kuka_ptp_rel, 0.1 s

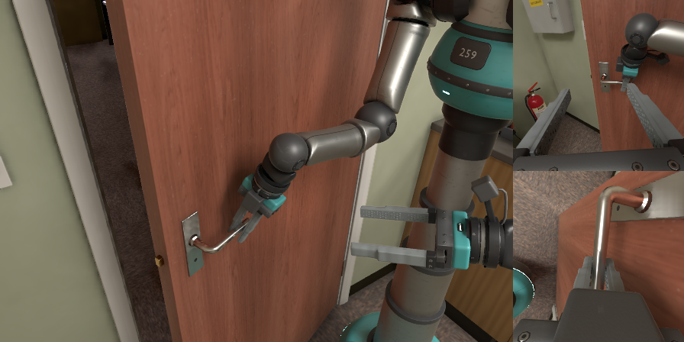R joints 19 -9 -9 82 -25 -87 -16, 475 -149 1003, 31 -30 -90, 35 -85 40, 16. L joints -13 13 11 116 84 -61 113, 389 101 1161, 61 -77 -18, -79 -62 -1, 80. Torso joints 500. Camera 757 403 1558, -43 -72 -54, -86 51 0

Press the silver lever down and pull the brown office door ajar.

R: PTP_REL {A1 0.37, A2 0.02, A3 -0.01, A4 0.08, A5 0.17, A6 -0.82, A7 -0.23}
R: GRIP(0.0)
L: PTP_REL {A1 -0.04, A2 0.04, A3 0.05, A4 0.20, A5 -0.02, A6 -0.02, A7 0.17}
SET_torso({t1 -0.8})
